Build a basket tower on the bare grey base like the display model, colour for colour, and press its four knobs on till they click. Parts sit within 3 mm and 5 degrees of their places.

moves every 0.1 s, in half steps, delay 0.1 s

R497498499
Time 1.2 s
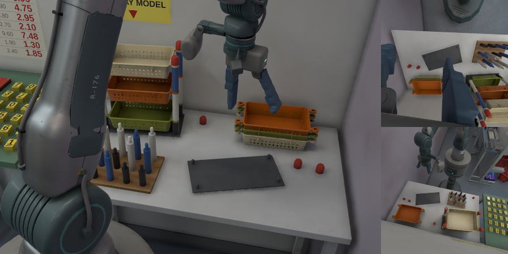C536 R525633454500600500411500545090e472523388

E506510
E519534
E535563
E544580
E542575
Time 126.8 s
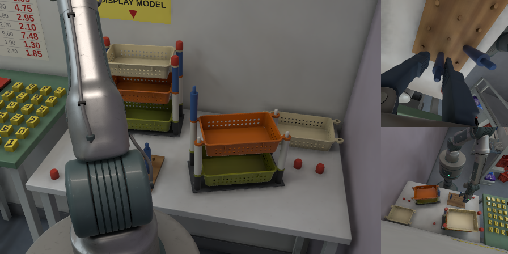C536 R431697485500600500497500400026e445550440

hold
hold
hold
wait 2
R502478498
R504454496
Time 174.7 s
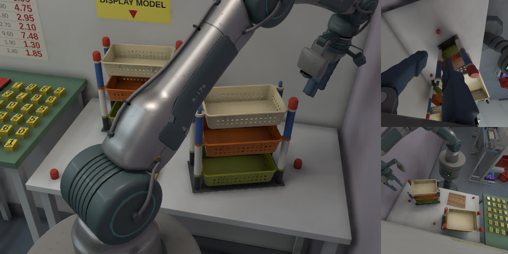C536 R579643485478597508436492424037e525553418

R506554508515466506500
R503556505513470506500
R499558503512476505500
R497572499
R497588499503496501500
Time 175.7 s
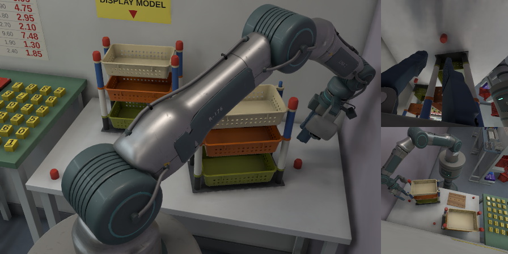C536 R581685487467594513463499407037e539578426

R497548499
R497522499
hold
hold
hold
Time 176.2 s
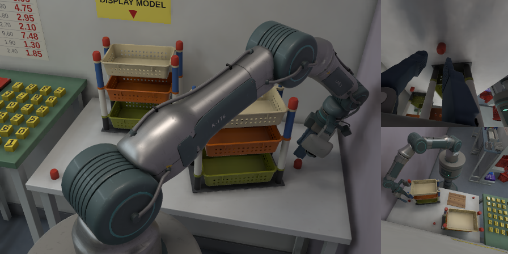C536 R581698487468594513462500407037e541585427

hold
hold
R496496500
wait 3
R499520498
R499544498
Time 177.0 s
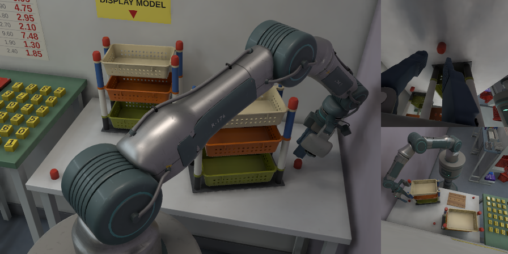C536 R581697487468594513462500407037e541584427

R499552498
R498542501
R498526501
R498514501501500497476
R498504501
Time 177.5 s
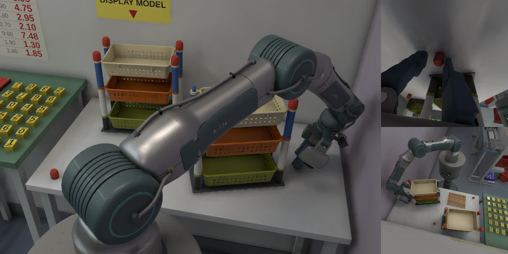C536 R582709487468594513462500407037e543593429

R498500501
hold
hold
hold
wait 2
R497480499
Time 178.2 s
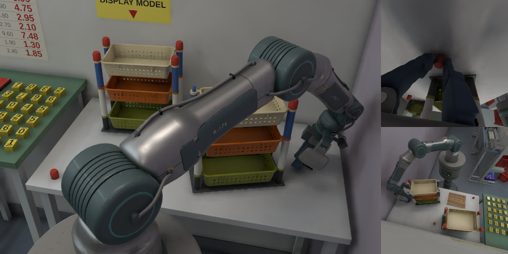C536 R582710488468594513462500407023e543593429

R497460499
R497434499
R496414500
R496400500
R497394499
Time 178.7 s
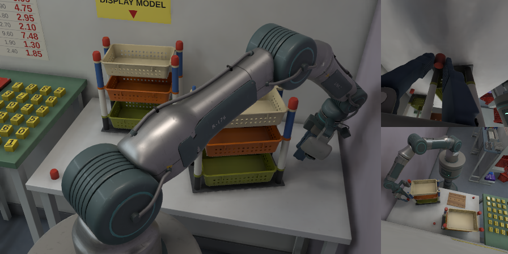C536 R582698488469594513462501407023e541584427

R497394499
R497394499
R492394501
R484394502
R473396507
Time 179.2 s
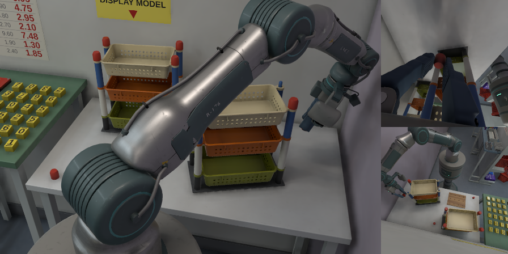C536 R582670488469594513462501407023e535569423

R464400513
R456404518
R449408519
R444412521
R442416522
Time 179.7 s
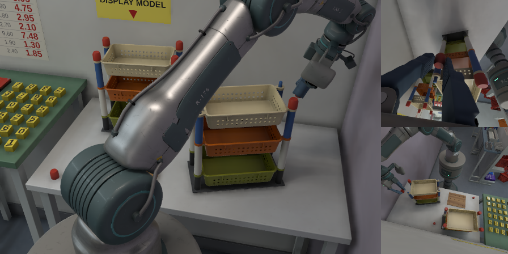C536 R572644492469594513462500407023e526555421

R444430521
R453446517
R468476511
R483500505
R493508503
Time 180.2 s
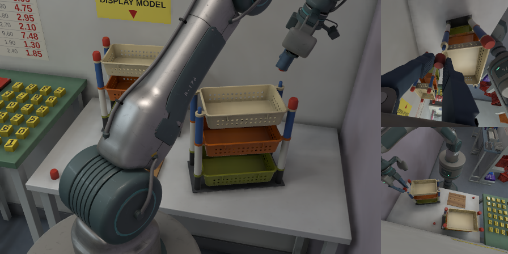C536 R560629497469594513462500407023e517547420

hold
hold
hold
R499516492
R502534488
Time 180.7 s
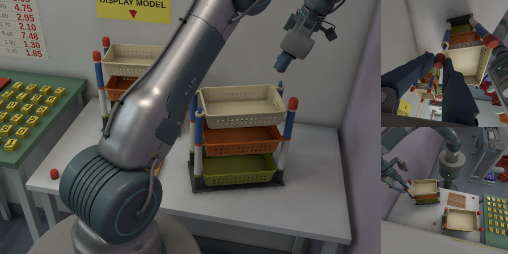C536 R559630497469594513462500407023e517547420

R503534490
R500524496
R497520497
R496520500
R496520500
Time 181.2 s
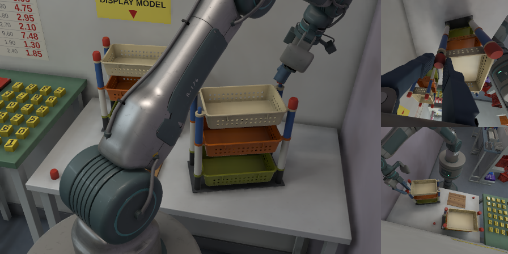C536 R560639496468594513462500407023e518548421

R497520499
hold
hold
R497504499
hold
hold
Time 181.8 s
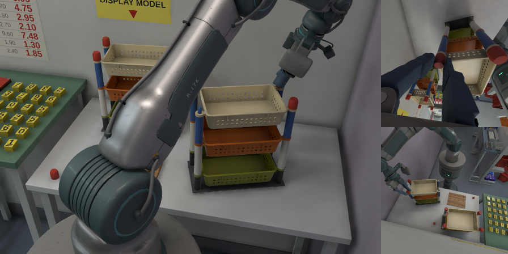C536 R560642496469594513462501407023e519550421

R495510498
R493518499
R493526499
R494530500
R493532499
hold
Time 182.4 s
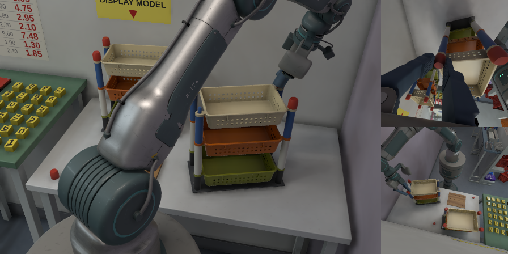C536 R560642496469594515462502407023e519550421

hold
R495514498
R494500496494500502514
R494496496
hold
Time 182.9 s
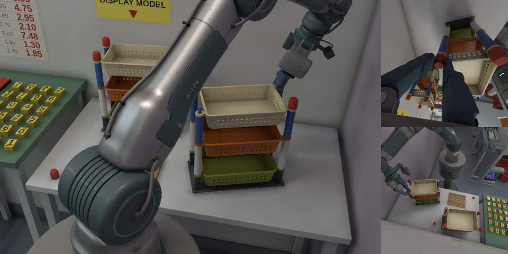C536 R560642496469594514462501407025e519550422

hold
hold
hold
hold
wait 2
R497478497
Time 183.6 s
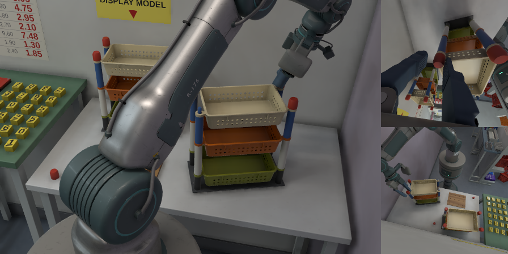C536 R560642496468594513462500407037e519549421

R496458495
R492452501
R485460511
R468474528499500498500
R450490546498500496500
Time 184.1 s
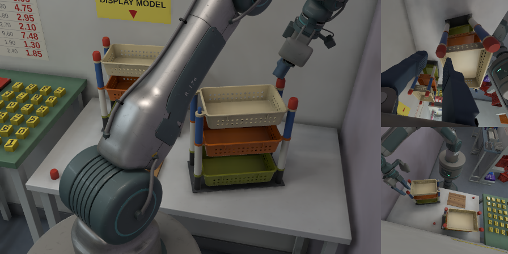C536 R559634496468594513462500407037e517547420

R434510561498500496500
R429526568498500496500
R429538568498500496500
R428544566498500496500
R431550565500500496500
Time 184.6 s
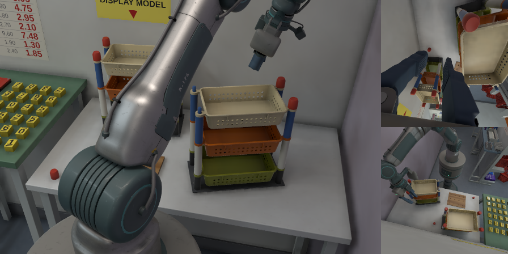C536 R543637512472595511462500407037e509550429

R433554564500500496500
R436560561500500496500
R439566557498500496500
R444570553498502494500
R447576550500502494500
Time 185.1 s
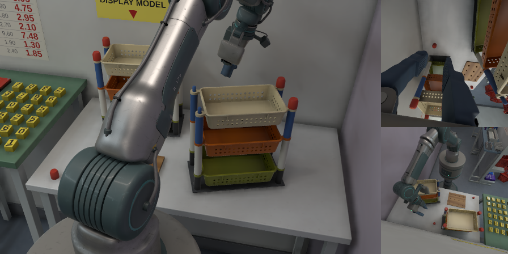C536 R525653529475596509463499407037e503559442

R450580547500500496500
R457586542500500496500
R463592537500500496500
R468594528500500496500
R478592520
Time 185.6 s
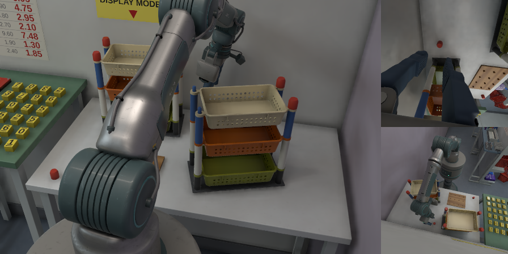C536 R513676542480598508462499407037e497575454

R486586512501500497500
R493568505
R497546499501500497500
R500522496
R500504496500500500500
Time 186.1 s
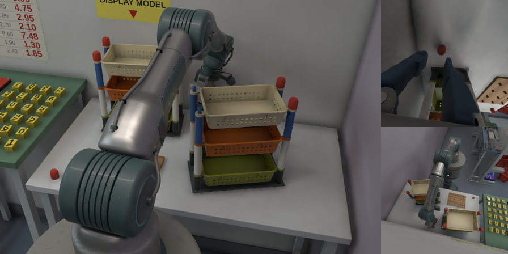C536 R509697545482598507462500407037e496589460

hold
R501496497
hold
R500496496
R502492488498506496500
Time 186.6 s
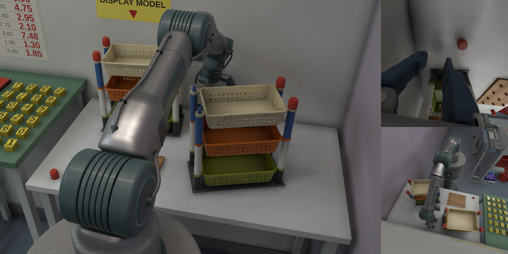C536 R509698545482598507462500407037e496590460

R506486478497510493500
R507486466493516490500
R511492456492522486500
R513498454490524485500
R512502456491522484500
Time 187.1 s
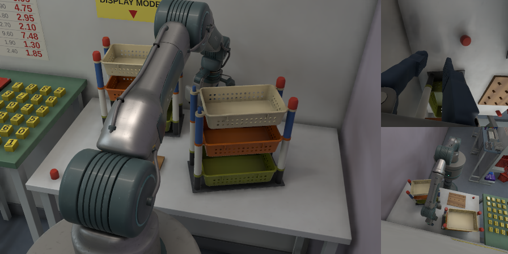C536 R511697539490599504452499412037e494582458

R509510466493518488500
R505510475496512491500
R502506486
R501500494499502498500
hold
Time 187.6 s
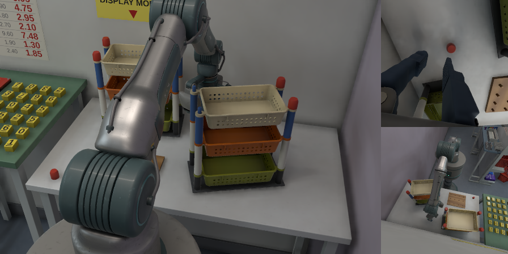C536 R513699532500600500440501420037e492578457

hold
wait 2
R502498496
R504498495
hold
hold
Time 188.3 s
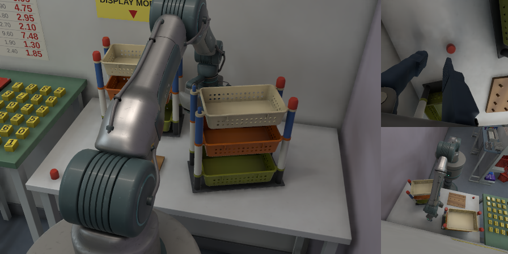C536 R513699531500600500439500420037e492578457

hold
R500492493500506500500
R500486487500514500500
R502486480500522500500
R504490473500530500500
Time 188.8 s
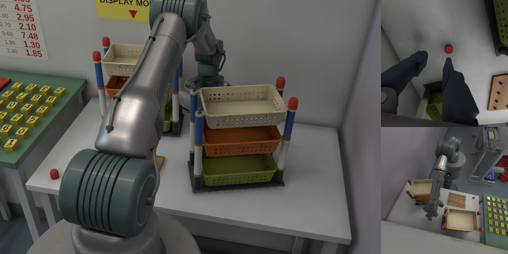C536 R513698530500600500434500425037e492577456

R504496472500532500500
R502500472500530500500
R502504479500524500500
R502506484500516500500
R501506491500508500500
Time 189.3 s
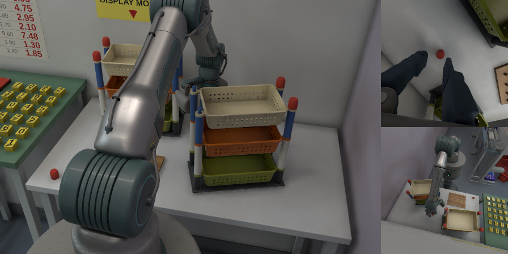C536 R514698524500600500417500444037e493572454

hold
hold
hold
R501520498
R501542498
R501550498
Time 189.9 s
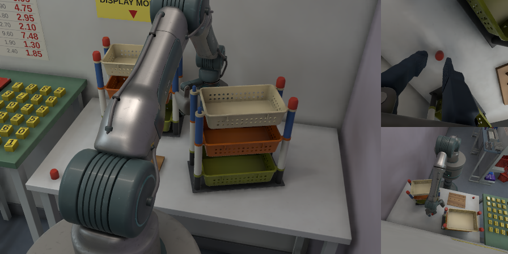C536 R514700523500600500416500446037e493573454

R500540500502500501500
R499528497
R502516497500500500477
R503504499
hold
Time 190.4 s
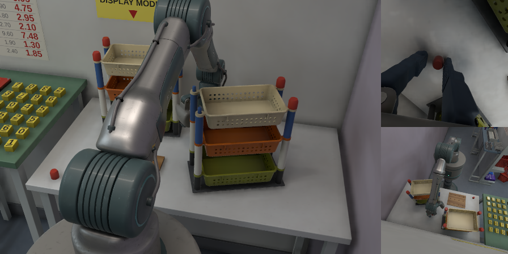C536 R515711523500600500416500446036e494580457

R501498498
R501498498
hold
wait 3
R499480497
R499458497
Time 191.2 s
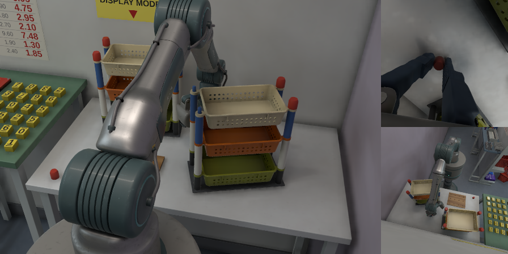C536 R515711524500600500416500446023e495581457

R499428497
R499410497
R500398496
R498394492
R492392483
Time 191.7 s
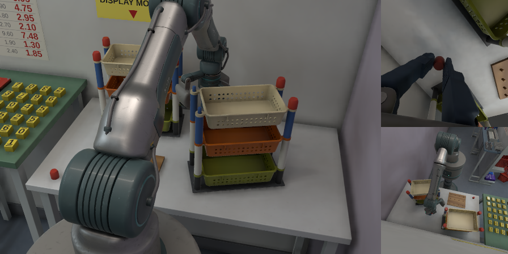C536 R515690523500600500416500446023e493568452

R488394474
R483398463
R482400458
R478402453
R476404449
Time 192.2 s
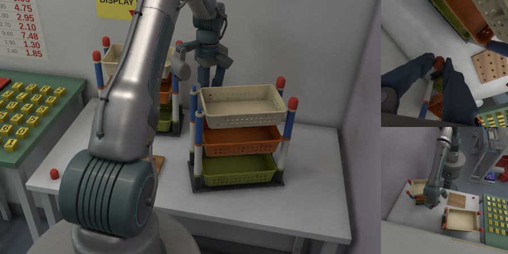C536 R511663515500600500416500446023e488549439

R475408446
R474410443
R472412440
R471416438
R473430442
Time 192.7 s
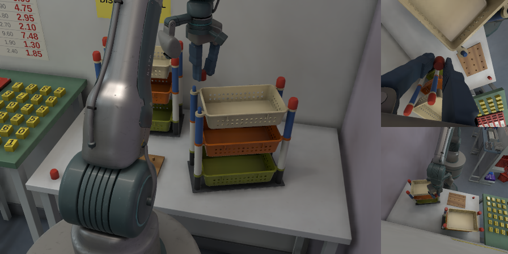C536 R504639501500600500416500446023e482532421

R477448450
R485476467
R492500483
R497508493
hold
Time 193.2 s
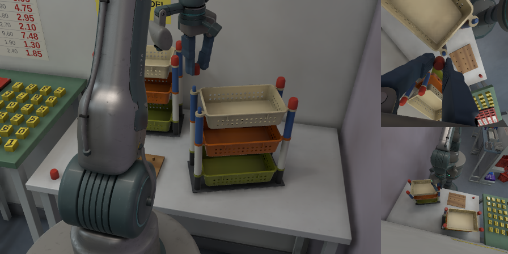C536 R500631492500600500416500446023e478525409

R499498497
hold
R500500496
R499516487
R497532479
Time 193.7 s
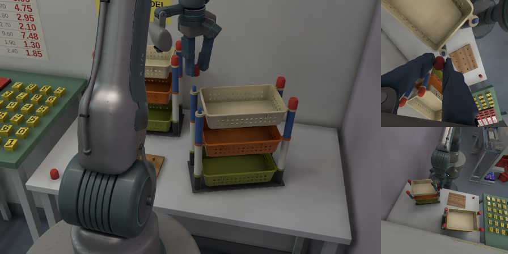C536 R500632492500600500416500446023e478525409

R496532483
R498522492
R499520497
R499522497
R499520497
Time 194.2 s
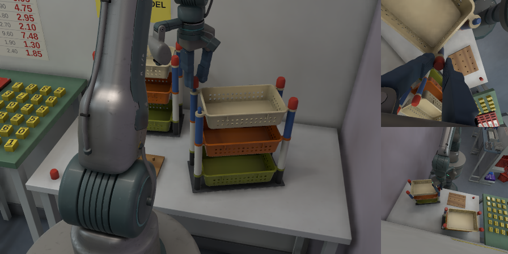C536 R499640489500600500416500446023e478526410

R499518497
R499510497
hold
hold
R501512498
R499518497
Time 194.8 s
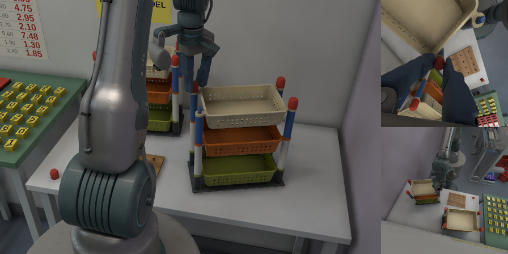C536 R499643489500600500416500446023e478527412

R500526496
R500530496
R500532496
hold
hold
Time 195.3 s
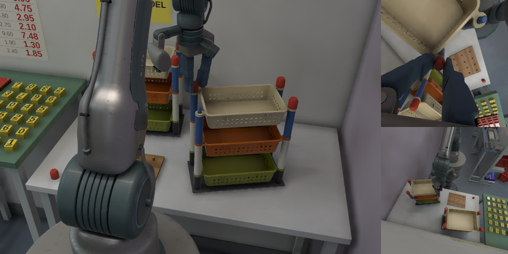C536 R499643489501600502416502446023e478527412

R499514494
R498500496496500502513
R499496497
hold
hold
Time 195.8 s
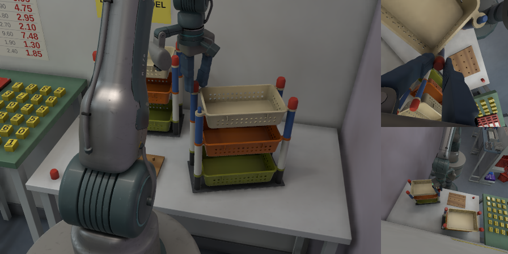C536 R499643490500600500416500446029e478527412

R499502494
hold
hold
hold
hold
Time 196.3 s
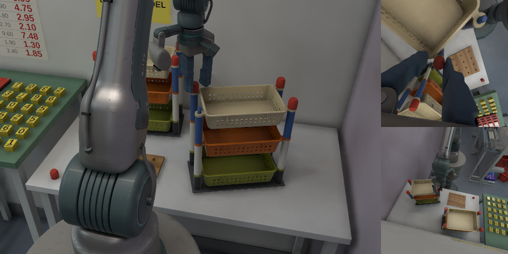C536 R499643489500600500416500446037e478527412

R498478496
R496456495
R487446494
R475452494500498500500
R448464493500496500500
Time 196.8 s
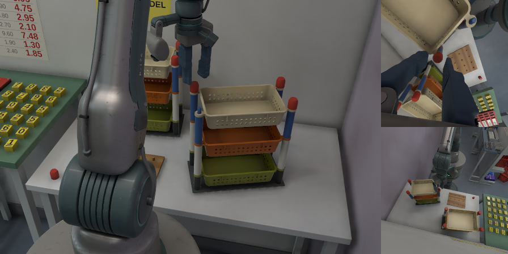C536 R497635489500600500416500446037e477525408

R422478488500496500500
R402492486500496500500
R393506484500494500500
R390516484501494503500
R391524482500494503500
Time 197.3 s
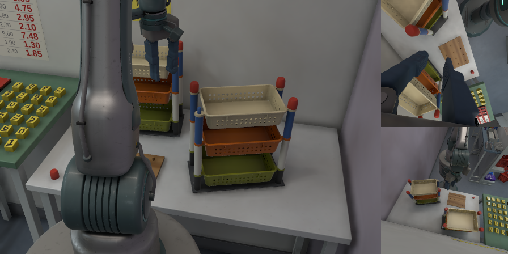C536 R474632486501600500419501442037e469522403

R394530483499494502500
R394534482499492502500
R396540485500492503500
R397542483500494503500
R400546484502494501500
